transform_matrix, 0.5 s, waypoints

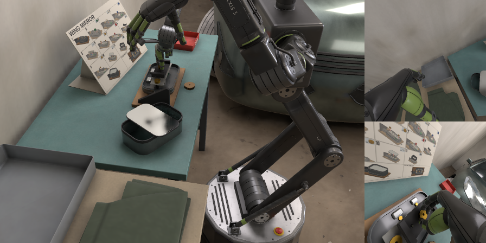R 435 -230 917, -1 0 -100, 11 -99 0, 16, tips 15 32 124, 24 63 125, 5 62 125, -10 42 56, -22 42 51. L 460 382 1353, 0 0 -100, -100 0 0, 96, tips 15 12 123, 21 -106 124, 4 -106 125, -13 -107 122, -28 -104 102. Base. Camera 480 1217 1791, -7 -77 -63, -100 9 1
right matrix: 0.994 0.111 -0.011 0.435 0.111 -0.994 -0.003 -0.230 -0.012 0.002 -1.000 0.917; gripper: 0.016; thumb: 0.015 0.032 0.124; index: 0.024 0.063 0.125; middle: 0.005 0.062 0.125; ring: -0.010 0.042 0.056; little: -0.022 0.042 0.051
left matrix: -0.001 -1.000 -0.001 0.460 -1.000 0.001 -0.001 0.382 0.001 0.001 -1.000 1.353; gripper: 0.096; thumb: 0.015 0.012 0.123; index: 0.021 -0.106 0.124; middle: 0.004 -0.106 0.125; ring: -0.013 -0.107 0.122; little: -0.028 -0.104 0.102
base: 0.000 0.000 0.000

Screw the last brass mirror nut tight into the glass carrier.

right matrix: 0.540 -0.842 -0.011 0.436 -0.842 -0.540 0.000 -0.231 -0.006 0.010 -1.000 0.917; gripper: 0.001; thumb: 0.015 0.053 0.117; index: 0.021 0.052 0.121; middle: 0.005 0.053 0.121; ring: -0.011 0.043 0.056; little: -0.021 0.042 0.051
left matrix: 0.000 -1.000 -0.002 0.460 -1.000 0.000 -0.001 0.382 0.001 0.002 -1.000 1.352
